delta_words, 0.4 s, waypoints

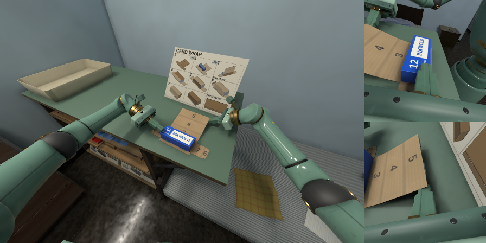R 140 434 445, -70 58 43, 52 -1 85, 0. L -97 403 366, 81 31 -49, -52 0 -86, 0. Base. Camera 456, 0 70 71, 100 0 0

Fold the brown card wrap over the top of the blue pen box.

R left 7 up 21 near 6 tipaway 0 L left 1 down 6 away 1 tipleft 1 B500500500
